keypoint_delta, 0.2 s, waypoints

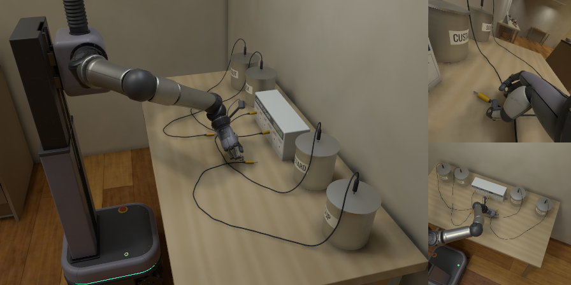R 82 763 1055, 50 86 0, -1 0 -100, 14, tips 14 21 91, 14 58 91, 6 37 62, -9 34 55. Base. Camera 795, -1 56 83, 100 2 0

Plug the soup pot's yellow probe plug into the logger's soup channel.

R503506500501500495501500504t499500500i500500500m500500500r500500500 B500500500
